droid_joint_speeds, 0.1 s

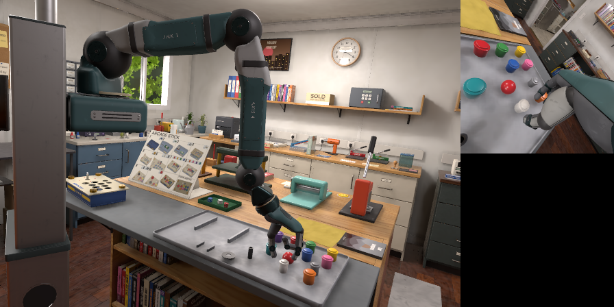R joints 41 70 107 -34 0, 450 -315 64, 0 0 -100, 76 -65 0, 24, tips 15 20 124, 16 74 125, 6 44 74. Torso joints 860. Base. Camera -138 -836 452, 58 80 -16, 82 -57 9

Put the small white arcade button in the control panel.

[-0.05, 0.08, -0.10, 0.02, 0.01, 0.75, 0.000, 0.000, 0.000, 0.000, 0.000, 0.000, 0.000, 0.000, 0.000, -0.001, 0.000, 0.000, 0.00]
